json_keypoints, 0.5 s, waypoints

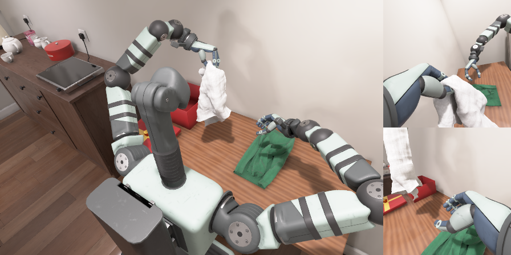R 454 -69 203, -29 73 -62, 92 39 3, 35, tips 13 16 104, 17 63 105, 4 63 106, -10 64 102. L 470 135 395, -22 -43 -88, -58 78 -24, 0, tips 12 -30 105, 18 -44 106, 2 -42 106, -11 -40 103. Base. Camera -204 -329 863, 54 50 -67, 59 -80 -11
{"right": {"points": [488.3, -156.2, 277.5, 428.3, -79.8, 201.9, 478.9, -58.3, 203.5], "thumb": [12.8, 15.7, 104.4], "index": [17.3, 63.3, 105.2], "middle": [3.7, 63.4, 105.6], "ring": [-10.4, 63.5, 102.5]}, "left": {"points": [496.0, 186.5, 500.2, 463.7, 143.1, 392.6, 475.3, 127.4, 397.3], "thumb": [12.2, -30.2, 105.3], "index": [18.2, -43.8, 106.0], "middle": [2.4, -42.0, 106.4], "ring": [-11.3, -39.5, 102.9]}, "base": [0.0, 0.0, 0.000]}

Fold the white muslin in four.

{"right": {"points": [487.2, -158.4, 269.3, 432.7, -67.5, 206.6, 485.8, -52.3, 206.8], "thumb": [12.9, 15.5, 104.4], "index": [17.2, 63.3, 105.2], "middle": [3.7, 63.4, 105.5], "ring": [-10.4, 63.6, 102.4]}, "left": {"points": [496.3, 187.4, 499.6, 464.0, 143.9, 392.1, 475.6, 128.3, 396.8], "thumb": [16.9, -64.4, 87.5], "index": [15.3, -23.3, 95.5], "middle": [4.4, -30.8, 99.9], "ring": [-10.9, -38.8, 102.4]}, "base": [0.1, 0.1, 0.000]}
